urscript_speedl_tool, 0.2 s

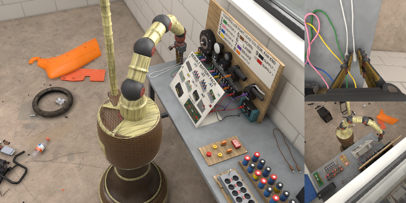R 230 1462 1831, 8 100 5, -47 -1 88, 19. Base. Camera 1483, 1 72 69, 100 -1 0

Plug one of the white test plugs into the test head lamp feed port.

speedl(in_tool([0.001, -0.008, 0.005, 0.02, 0.01, 0.02]), a=5)
rq_move(242)
set_base([0.000, 0.000, 0.00])
